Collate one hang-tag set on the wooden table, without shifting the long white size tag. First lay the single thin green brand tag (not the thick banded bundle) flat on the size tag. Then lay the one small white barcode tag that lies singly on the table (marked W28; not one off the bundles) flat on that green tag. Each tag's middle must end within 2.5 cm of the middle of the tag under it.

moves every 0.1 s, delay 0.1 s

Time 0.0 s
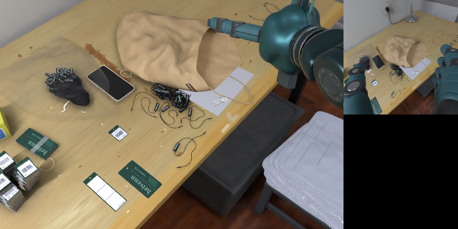C552 R540598378475542587597516520126t500424645i535574647m512574647r488574647l465574647

hold
Ri500503499l500503499
Ri500511495l500511495
Ri500517491l500517491
Ri500519489l500519489
Ri500516489l500516489
Ri500512491l500512491
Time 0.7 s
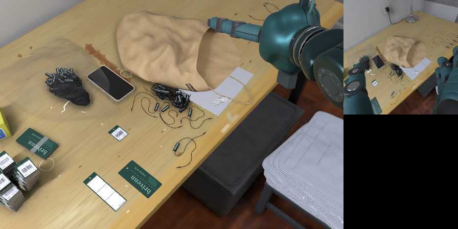C552 R540598378475542587597516520126t500424645i535592637m512574647r488574647l465592637

R500500500i500508493l500508493
Ri500505496l500505496
hold
R498501499500499499500t500504500m500496500r500496500
R495503498499498498500t500507500m500493500r500493500
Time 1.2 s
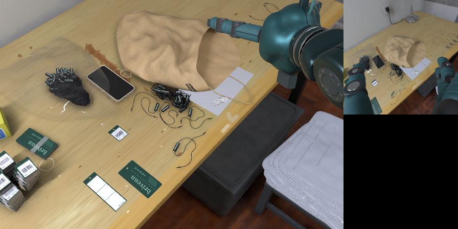C552 R540598378475542587597516520126t500424644i535603629m512573647r488573647l465603629

R488508495497495496500t500510500m500491500r500491500
R482513492495493493500t500510499m500490499r500490499
R475522488494490491500t500509499m500490499r500490499
R471530485493488490500t500508500m500490500r500490500
R468537483493487490500t500507500m500490500r500490500
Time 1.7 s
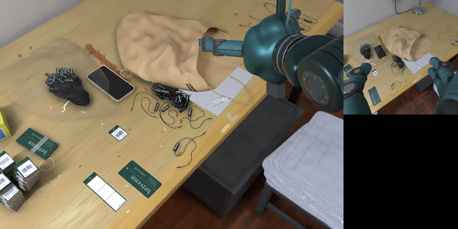C552 R532605374470550581595508531103t500437645i535603629m512558646r488558646l465603629

R468542483492486491500t500507499m500489500r500489500
R468546483492486491500t500507499m500488497r500488497
R470547484491486492500t500508499m500488493r500488493
R470549483491486492500t500509500m500489489r500489489
R473549485491486492500t500510499m500490487r500490487
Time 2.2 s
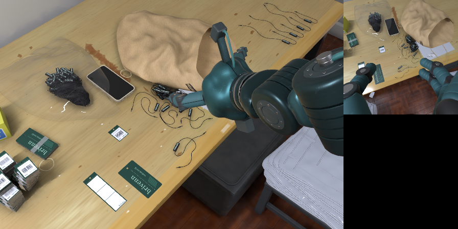C552 R516628365462566565586499552075t500446644i535603629m512539642r488539642l465603629

R473551486491485492500t500510495m500496493r500496493
R474551487491486493500t500511491m500497495r500497495
R474552488491487495500t500510489m500499498r500499498
R474552489492489496500t500506492
R477551491493492496500t500504494
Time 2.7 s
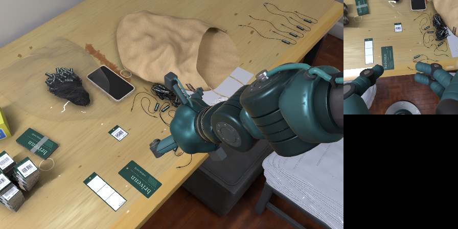C552 R503651358458578546573498569053t500460637i535603629m512531631r488531631l465603629

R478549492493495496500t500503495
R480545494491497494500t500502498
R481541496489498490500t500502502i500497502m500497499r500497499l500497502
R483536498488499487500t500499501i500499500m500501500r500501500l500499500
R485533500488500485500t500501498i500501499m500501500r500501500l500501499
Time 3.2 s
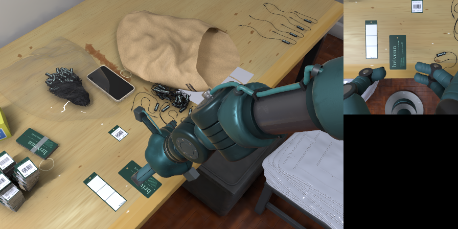C552 R491677355465589528566502575046t500466631i535601630m512530630r488530630l465601630

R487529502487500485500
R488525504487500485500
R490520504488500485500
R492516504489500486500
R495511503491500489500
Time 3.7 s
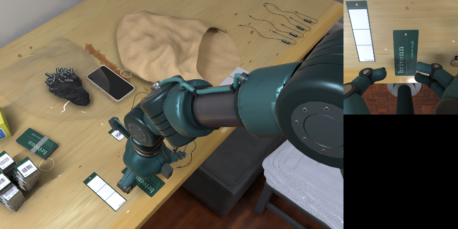C552 R486690355490599508566501575047t500467628i535603628m512532630r488532630l465603628

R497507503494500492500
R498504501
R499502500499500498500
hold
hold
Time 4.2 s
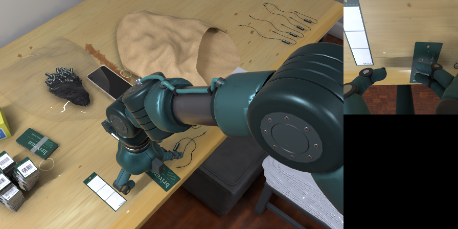C552 R485693356500600500567500575047t500467628i535603628m512532630r488532630l465603628

R502500502
R511498508500502500500
R522498516500504500500
R527502519500505500500
R525506518500504500500
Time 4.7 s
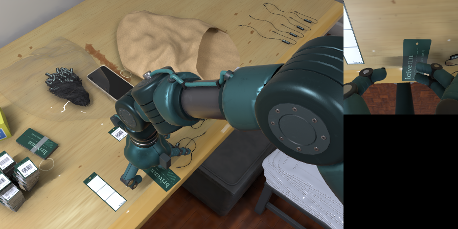C552 R491692360500600500569500572047t500467628i535603629m512532630r488532630l465603629

R516506511500503500500
hold
hold
hold
R499505499
R499511498
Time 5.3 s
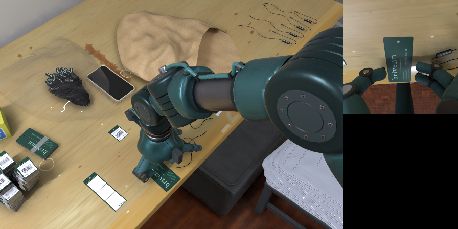C552 R496694364500600500572500570047t500467628i535603629m512532630r488532630l465603629

R499513498
R500511499
R500510500
R500510500
R500507500
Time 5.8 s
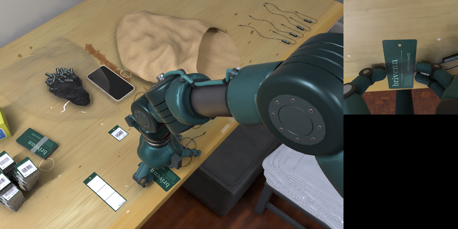C552 R496700363500600500572500570047t500467628i535603629m512532630r488532630l465603629

Rm500500501r500500501
Rt500499501
Rm500500502r500500502
hold
Rt500499502
R500507500r500501503
R500507500499500501500t500505501m500498501r500498501
Rt500506501m500496501r500496501
hold
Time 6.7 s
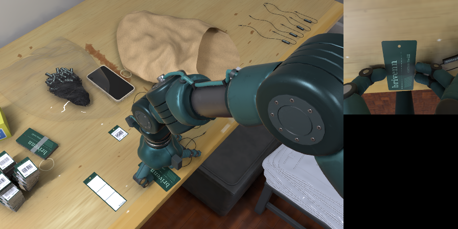C552 R496700363500600500572500570045t500467628i535603629m512530630r488530630l465603629

R499508499t500501500m500500501r500500501
Rt500502500i500497503m500499501r500499501l500497503
Ri500495504l500495504
R500505499i500494505m500499501r500499501l500494505
R500502499i500494505l500494505
R500498499
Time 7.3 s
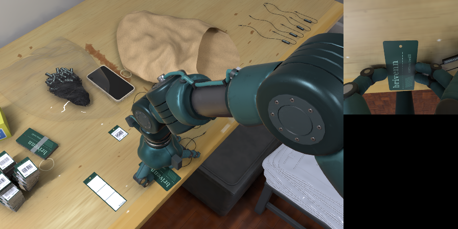C552 R496700363500600500572500570044t500468628i535600631m512530630r488531630l465600631

R500494499i500494505l500494505
R500491500i500496503m500498500r500498500
R500490500l500497502
R500492500i500499501
R500496500i500499501
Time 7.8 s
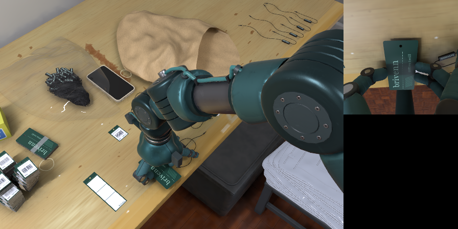C552 R496696363500600500572500570044t500469629i535594636m512530631r488530631l465594636

hold
Rt500502499i500501499l500499500
hold
R499500500
R497499499500499500500i500499500
R493498496
R485497493500499499500
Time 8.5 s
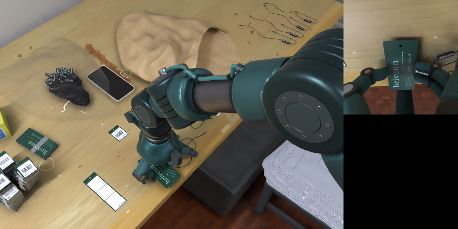C552 R495696363499600500571501570044t500469629i535595636m512530631r488530631l465592637

R477497490501499499500
R469497486501498499500
R464497484501498500500
R461498483500498500500
R461500482500498500500
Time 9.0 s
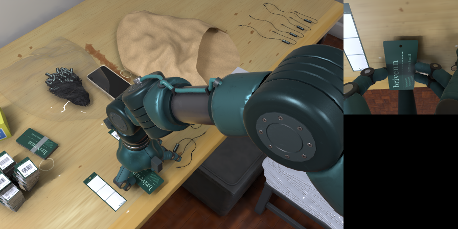C552 R483694358501600501570499572044t500469629i535593636m512530631r488530631l465592636

R465503484
R469505486501498500500
R476508490
R482509492501498500500
R490509496
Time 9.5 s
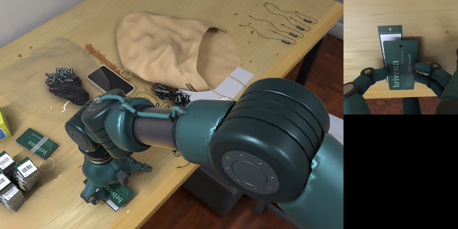C552 R466696350501600501567498574044t500469629i535593636m512530631r488530631l465592636

R496507498
R499504500500500500500
hold
hold
hold
